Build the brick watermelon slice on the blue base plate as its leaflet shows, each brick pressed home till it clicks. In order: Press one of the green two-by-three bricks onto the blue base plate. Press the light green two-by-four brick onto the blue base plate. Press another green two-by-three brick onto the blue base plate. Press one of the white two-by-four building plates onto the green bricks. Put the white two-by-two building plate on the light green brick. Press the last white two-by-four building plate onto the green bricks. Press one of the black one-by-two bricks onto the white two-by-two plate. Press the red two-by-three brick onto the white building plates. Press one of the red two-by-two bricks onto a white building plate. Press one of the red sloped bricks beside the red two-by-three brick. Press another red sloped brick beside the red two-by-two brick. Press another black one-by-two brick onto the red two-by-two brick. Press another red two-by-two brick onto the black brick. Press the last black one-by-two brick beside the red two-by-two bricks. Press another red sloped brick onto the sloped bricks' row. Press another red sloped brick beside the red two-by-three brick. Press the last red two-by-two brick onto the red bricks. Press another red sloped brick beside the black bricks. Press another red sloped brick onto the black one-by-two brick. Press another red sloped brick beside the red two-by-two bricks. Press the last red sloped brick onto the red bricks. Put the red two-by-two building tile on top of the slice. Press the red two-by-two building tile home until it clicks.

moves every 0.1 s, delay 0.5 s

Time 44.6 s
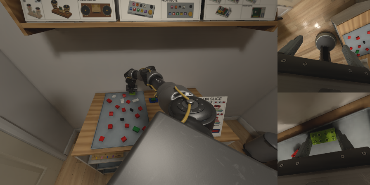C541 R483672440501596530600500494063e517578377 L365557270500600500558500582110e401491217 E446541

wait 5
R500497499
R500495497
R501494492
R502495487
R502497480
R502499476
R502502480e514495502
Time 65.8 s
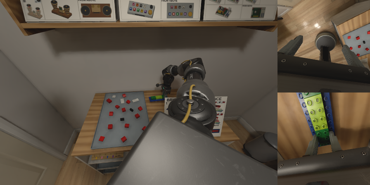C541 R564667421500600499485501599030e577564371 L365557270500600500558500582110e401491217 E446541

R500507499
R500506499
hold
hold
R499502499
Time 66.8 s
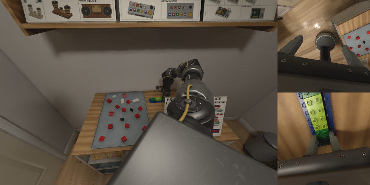C541 R565672421500600500485500599030e576565372 L365557270500600500558500582110e401491217 E446541

R501493501
R500487501
R499480499
R495478499500499500500
R484484498500498500500
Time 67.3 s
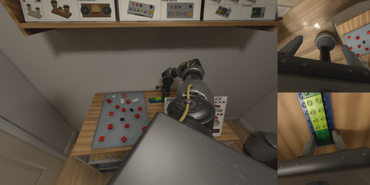C541 R564671421500600500485500599046e576565372 L365557270500600500558500582110e401491217 E446541

R468493497499497500500
R452499497499495500500
R438501496500493500500
R431500495500492500500e465502515
R430499494500492500500e459501515
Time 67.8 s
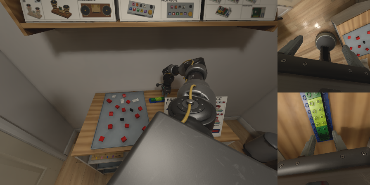C541 R563663421500600500484500599046e579562370 L365557270500600500558500582110e401491217 E446541

R430499494500492500500
R431502494500492500500
R436503495500493500500
R443505495500494500500
R454506496500495500500
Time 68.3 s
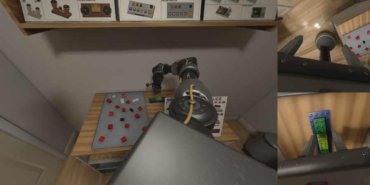C541 R533662418500600500473500596046e564563376 L365557270500600500558500582110e401491217 E446541

R467506497500496500500
R481504498
R491503500
hold
R500500500
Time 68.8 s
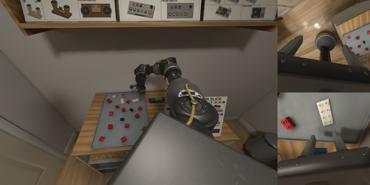C541 R500664415500600500460500592046e539567381 L365557270500600500558500582110e401491217 E446541

hold
hold
hold
hold
hold
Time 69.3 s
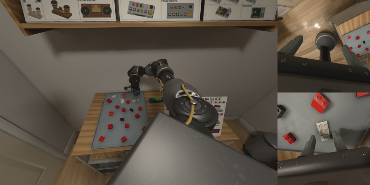C541 R492666415500600500458501591046e533568381 L365557270500600500558500582110e401491217 E446541

R501500501
hold
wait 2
R500508500500499500500
R500516500
R501517500
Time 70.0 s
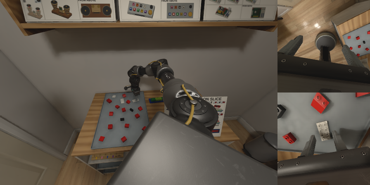C541 R492666415500600500458500591046e534568381 L365557270500600500558500582110e401491217 E446541

R500512501
R500508500
R500504500500500500460
R500501499500500500460
R499501499500500500460
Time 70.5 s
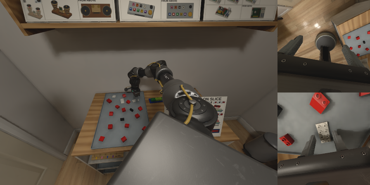C541 R492671415500600500457501590046e532571380 L365557270500600500558500582110e401491217 E446541

R499500499500500500462
hold
hold
hold
hold
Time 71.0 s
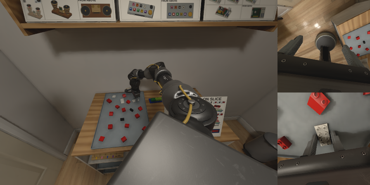C541 R492673416500600499457501590031e531573380 L365557270500600500558500582110e401491217 E446541

R500494500
R500487500
R501477500e508484502
R503472500500501500500e511481502
R513478500500502500500
R525488500500504500500
R542495502500508500500
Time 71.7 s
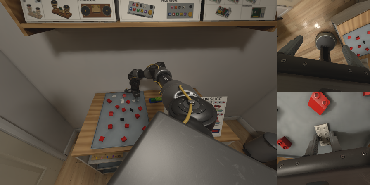C541 R492671415500600499457501590031e532571380 L365557270500600500558500582110e401491217 E446541

R555498502500510500500
R563500502500511500500
R563500501500511500500
R557501501500510500500
R546503501500508500500
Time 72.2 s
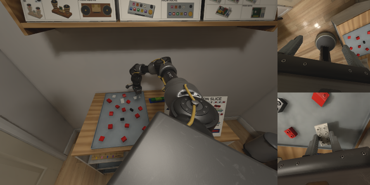C541 R500661416500600500462500592031e544565381 L365557270500600500558500582110e402491217 E446541

R532506501500506500500
R520508500500504500500
R510506500
R504504500
hold
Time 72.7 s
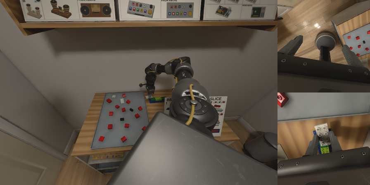C541 R531661417500600500480500598031e567563375 L365557270500600500558500582110e401491217 E446541

hold
hold
R500502500
R500505500
R500506499
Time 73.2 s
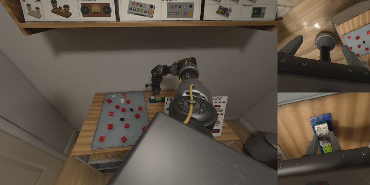C541 R539665417500600500485500599031e570564374 L365557270500600500558500582110e401491217 E446541

R500504499
R500503500
R500504500
R500508500
R500513500
R500513500
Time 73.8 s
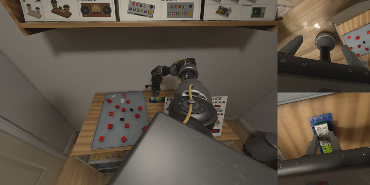C541 R539667417500600500485500599031e569564374 L365557270500600500558500582110e401491217 E446541

hold
hold
R500511500
R500512500
hold
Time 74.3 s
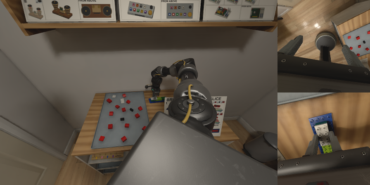C541 R539668418500600501485499599031e569565376 L365557270500600500558500582110e401491218 E446541

R500511500
R500505499
R500499498499500500515
hold
hold
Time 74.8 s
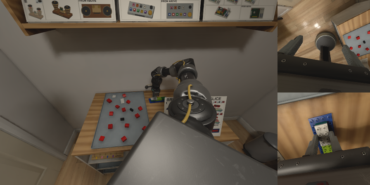C541 R539668418500600501485499599031e568565376 L365557270500600500558500582110e401491218 E446541

R499499499
R500497500
R500494501
R500490501
R501485500500502500500
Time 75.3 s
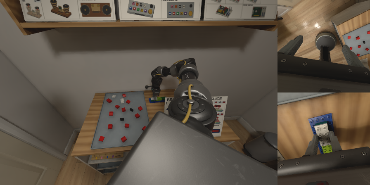C541 R539668416500600500485500599044e569565374 L365557270500600500558500582110e401491216 E446541

R503482499500504500500
R506487499500510500500
R510494499500519500500
R516499499499528500500
R520501499499535500500
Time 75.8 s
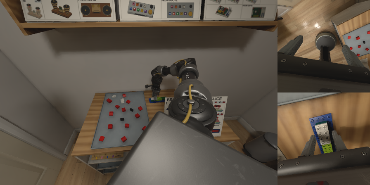C541 R539664417500600500485500599046e571563374 L365557270500600500558500582110e401491217 E446541

R524501499500540500500
R524500498500541500500
R523499498500541500500
R523500498500540500500
R523501498500540500500
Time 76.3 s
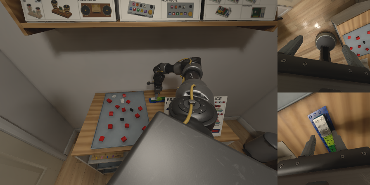C541 R544660416500600500519500598046e576562372 L365557270500600500558500582110e402491217 E446541

R523501499500541500500
R524500499500541500500
R523499498500540500500
R523499498500540500500
R522500498500540500500
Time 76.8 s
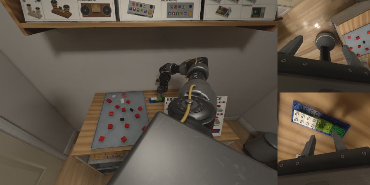C541 R557660416500600500581500558046e583560368 L365557270500600500558500582110e401491217 E446541

R521500499500537500500
R519500499500532500500
R514500499500524500500
R510500499500517500500e505502496 Le499500500
R506500499500510500500
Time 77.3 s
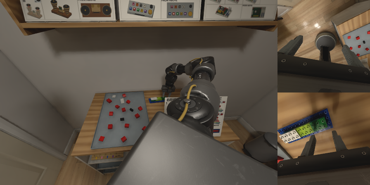C541 R569660415500600500599500486046e588559365 L365557270500600500558500582110e401491217 E446541

R502500500500505500500
hold
hold
B500500501
B500500506
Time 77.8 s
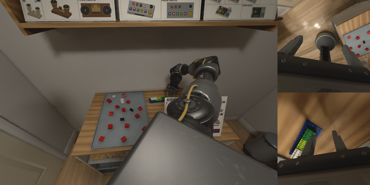C541 R577660415499600500582500442046e590559363 L365557270500600500558500582110e401491217 E446541

B500500517
R499499499 B500500531
R497499499 L498501498 B500500542
R497498500 L497501497 B500500552
B500500560
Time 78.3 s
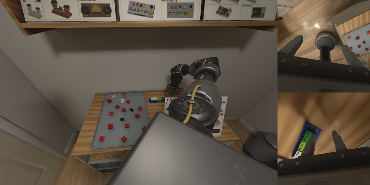C541 R578661415500600500580500440046e590559363 L365557270500600500558500582110e401491217 E446541

R499499500 B500500567
B500500571
R499500500 L500499499 B500500574
B500500575
B500500576
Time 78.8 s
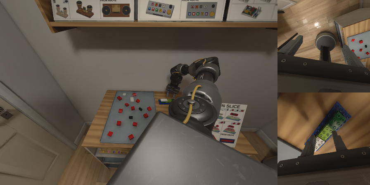C541 R577660415500600500580500440046e590559363 L365557270500600500558500582110e401491216 E446541

B500500571
L501500499 B500500566
R501500499 B500500558
R502500499 B500500549
B500500539
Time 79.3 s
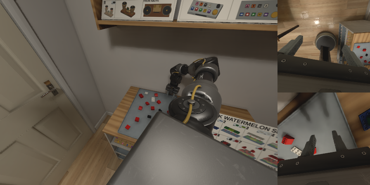C541 R577661415500600500580500440046e590559364 L365557270500600500558500582110e401491216 E446541

L501500501 B500500528
R501500500 B500500516
R503500499 L501500502
hold
hold
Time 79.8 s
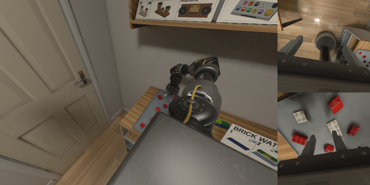C541 R577660415500600500580500440046e590559364 L365557270500600500558500582110e401491216 E446541

R499500500
hold
hold
hold
hold
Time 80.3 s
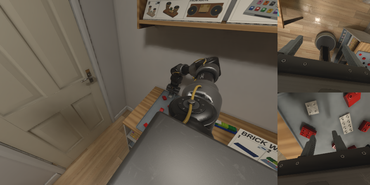C541 R578661414500600500580500440046e590559363 L365557270500600500558500582110e401491217 E446541

R502500504
R504501509
R509504519
R513507528
R514510531500501500500
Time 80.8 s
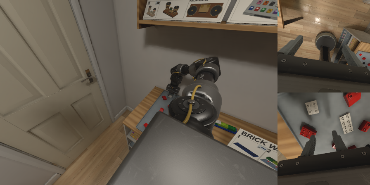C541 R578661414500600500580500440046e590559363 L365557270500600500558500582110e401491217 E446541

R513511527
R509508518
R504503509501500499500
R502500503
hold
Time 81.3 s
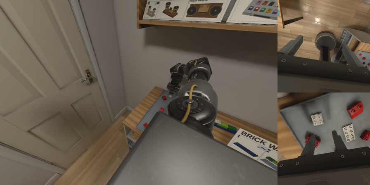C541 R583663425499600499580500440046e579564370 L365557270500600500558500582110e401491217 E446541

hold
hold
hold
hold
R498508500
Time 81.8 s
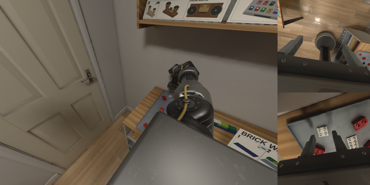C541 R585665431500600500580500439046e571569373 L365557270500600500558500582110e401491217 E446541

R497516500500501500500
R498517500
R500512501
R500508500
R500504500500500500460
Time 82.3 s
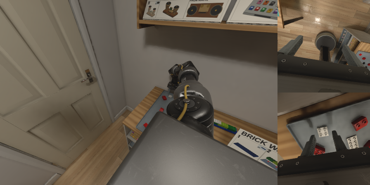C541 R585667431500600500580500439046e570570373 L365557270500600500558500582110e401491217 E446541

R500501500500500500460
R501500500500500500460
R501500500500500500469
hold
hold
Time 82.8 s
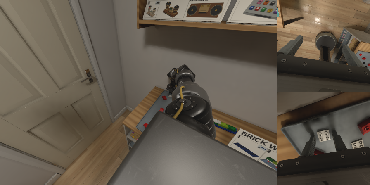C541 R584673431500600500579500439043e567575374 L365557270500600500558500582110e401491217 E446541

hold
hold
hold
R500494501
R500487500
R500478499
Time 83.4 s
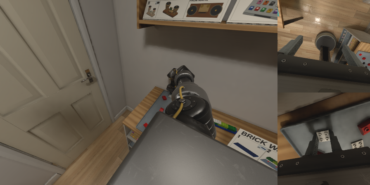C541 R585673431500600500579500439031e567576374 L365557270500600500558500582110e401491217 E446541

R501473497500498500500
R503478492500494500500
R507487485500488500500
R514494474500478500500
R520498465500470501500
R525499459499464501500
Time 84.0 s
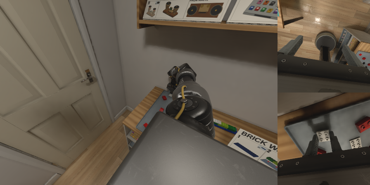C541 R585666431500600500579500439031e571569373 L365557270500600500558500582110e401491217 E446541

R528499456499461500500
R531498457500460500500
R533498460500460501500
R536499462500459501500
R538499464500459500500
